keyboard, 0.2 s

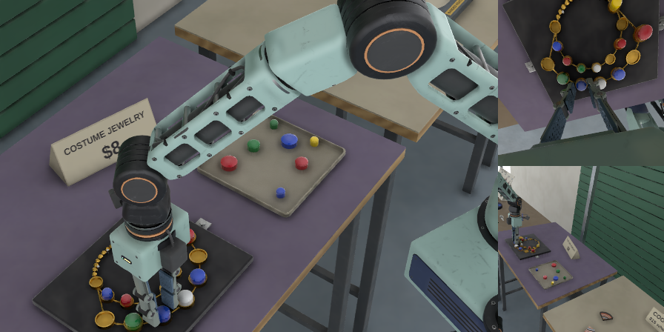R -133 992 703, 0 100 0, 61 0 79, 29. Base. Camera 1041, 0 71 71, 100 0 0

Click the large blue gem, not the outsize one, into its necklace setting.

> r2 z9
